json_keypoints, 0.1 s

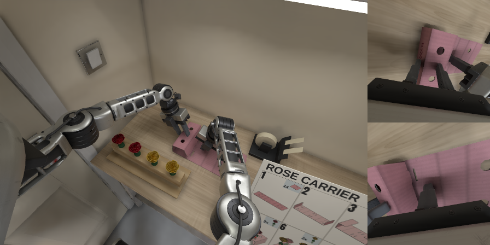R 625 -52 16, 9 26 -96, -1 -96 -26, 0. L 621 50 61, 1 -42 -91, -3 -91 42, 37. Camera 227 -150 655, 57 29 -77, 47 -88 2
{"right": {"points": [614.0, -83.4, 131.5, 624.7, -42.4, 18.8, 624.4, -61.7, 13.5]}, "left": {"points": [619.6, 99.7, 170.1, 620.6, 23.7, 72.9, 622.1, 75.3, 49.3]}}

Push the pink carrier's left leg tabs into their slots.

{"right": {"points": [613.7, -78.4, 136.0, 623.2, -35.9, 23.7, 622.7, -55.1, 18.2]}, "left": {"points": [620.2, 100.7, 167.9, 621.9, 25.7, 70.0, 623.0, 77.1, 46.9]}}
